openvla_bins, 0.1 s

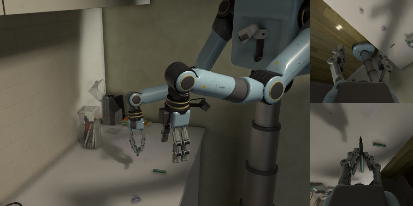R -73 209 1477, 9 99 14, 100 -9 -2, 11. L 49 136 958, -8 88 46, -41 -45 80, 85. Camera 755, 0 -95 -31

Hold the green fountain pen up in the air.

134 130 108 117 116 122 0 125 135 145 140 129 134 127
